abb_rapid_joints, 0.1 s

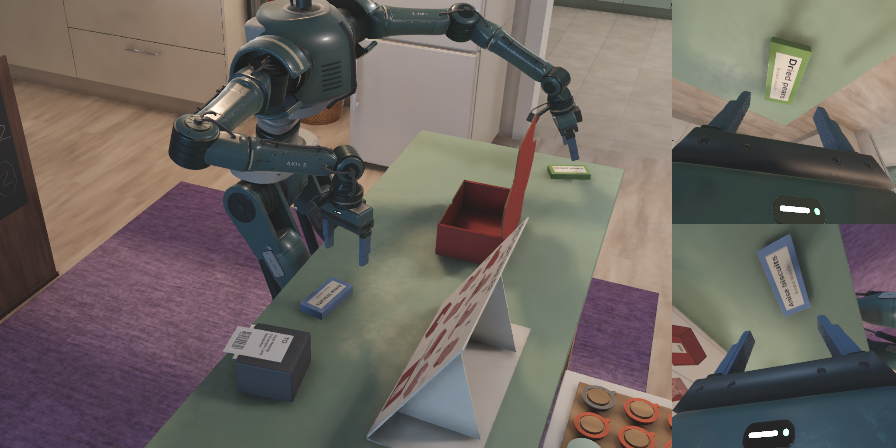R joints 77 90 -95 128 79 -76 -32, 306 -368 900, 1 1 -100, -95 32 0, 88. L joints 88 39 -118 52 93 -51 40, 645 412 863, 32 14 -94, -39 92 1, 88. Torso joints 413. Base. Camera 842 -1604 1812, -35 77 -53, 91 42 0
T_ROB_R: MoveAbsJ [77.2,90.2,-94.6,128.5,79.1,-75.8,-31.9], vmax, fine, tool0;
T_ROB_R: g_MoveTo 88.4;
T_ROB_L: MoveAbsJ [88.3,39.1,-117.8,52.0,93.2,-50.5,39.8], vmax, fine, tool0;
T_ROB_L: g_MoveTo 88.3;
Set_torso [412.6];
Set_base [0.0,0.0,0.0];

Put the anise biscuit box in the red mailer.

T_ROB_R: MoveAbsJ [73.9,95.4,-96.4,126.9,77.5,-71.2,-44.9], vmax, fine, tool0;
T_ROB_L: MoveAbsJ [88.2,38.9,-117.7,51.7,93.3,-50.5,39.7], vmax, fine, tool0;
Set_base [0.0,-0.1,0.0];
